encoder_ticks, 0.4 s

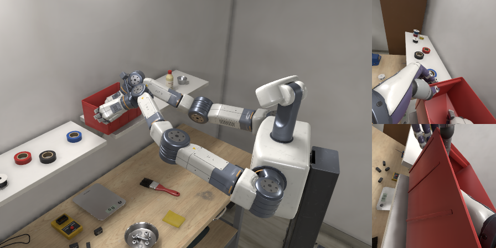R joints 81 11 -25 35 -133 78 143, 793 -192 410, 10 -6 -99, 74 67 4, 19, tips 17 23 106, 17 71 108, 6 43 75, -10 40 66, -22 39 60. L joints 100 -11 -89 40 40 -77 143, 800 -69 513, 73 -34 -59, -39 -92 5, 0, tips 16 -39 124, 21 -51 125, 4 -51 125, -12 -50 122, -28 -49 109. Torso joints 825. Base. Camera 94 1124 1327, 22 -82 -54, -96 -29 5
2975,2170,1765,2446,533,2931,3678,19,17,23,106,17,71,108,6,43,75,-10,40,66,-22,39,60,3183,1921,1035,2500,2504,1176,3673,0,16,-39,124,21,-51,125,4,-51,125,-12,-50,122,-28,-49,109,825,0,0,2048

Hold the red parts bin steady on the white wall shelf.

2973,2169,1764,2440,534,2926,3675,12,17,28,106,18,66,108,6,43,75,-10,40,66,-21,39,60,3182,1919,1037,2494,2506,1177,3671,0,21,-79,100,19,-28,113,5,-39,119,-11,-43,119,-27,-47,109,825,0,0,2048
